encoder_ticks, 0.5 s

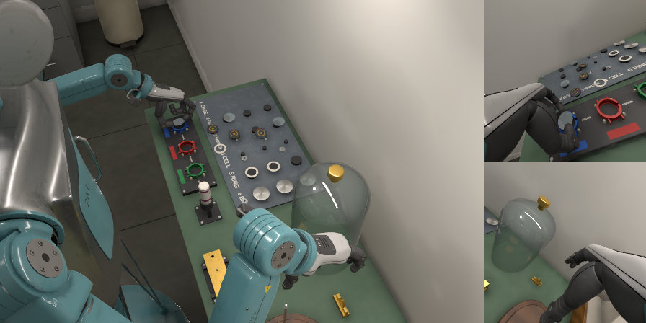R joints 36 32 -7 125 32 -109 24, 478 -284 218, 0 0 -100, 100 0 0, 96, tips 15 -12 123, 21 106 124, 4 106 125. L joints -21 30 15 126 37 -61 23, 361 331 24, 6 -29 -96, -98 -19 0, 16, tips 17 -25 106, 17 -68 107, 6 -45 65. Torso joints 325. Base. Camera 261 -584 955, 18 61 -77, 94 -33 -4
2456,2412,1966,3473,2415,809,2327,96,15,-12,123,21,106,124,4,106,125,1811,2386,2222,3484,2466,1354,2304,16,17,-25,106,17,-68,107,6,-45,65,325,0,0,2048

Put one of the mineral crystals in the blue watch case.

2456,2412,1966,3473,2415,809,2327,96,15,-12,123,21,106,124,4,106,125,1813,2384,2217,3474,2464,1361,2300,12,17,-27,105,17,-65,106,6,-45,65,325,0,0,2048
